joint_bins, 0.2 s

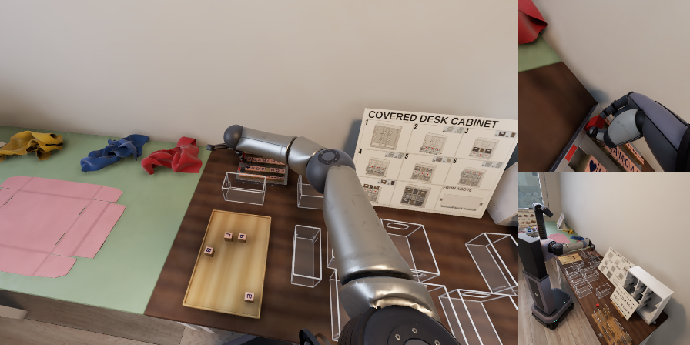R joints 88 25 73 57 58 58 -104, 688 -166 44, 3 -2 -100, 88 -47 4, 8, tips 13 26 104, 13 55 105, 6 38 53, -8 36 47. Torso joints 702. Base. Head -20 49. Camera 125 -28 612, 62 -22 -76, -34 -94 0

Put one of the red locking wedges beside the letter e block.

128 130 127 131 127 129 131 0 128 128 128 128 128 128 128 128 128 128 128 128 128 128 128 128 128 128
